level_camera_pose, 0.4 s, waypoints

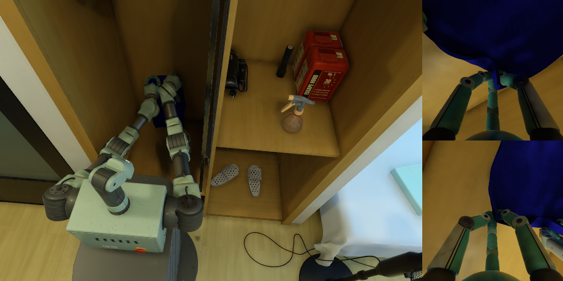R -124 1098 1134, 11 45 89, -99 -6 16, 0, tips 0 -5 147, 9 7 149, -6 2 147. L -252 1122 1145, -5 7 100, -11 99 -7, 0, tips 0 9 148, 3 -6 147, -6 -3 148. Camera 2003, 5 83 55, 100 -6 0
R469775534511545589401494516000t500500500i500500500m500500500 L437780536495507600489599493000t500500500i500500500m500500500

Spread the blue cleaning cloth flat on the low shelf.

R469775533511545589401494516045t500530478i462477462m535481466 L437780536495507600489599492046t500468477i467523464m537521464
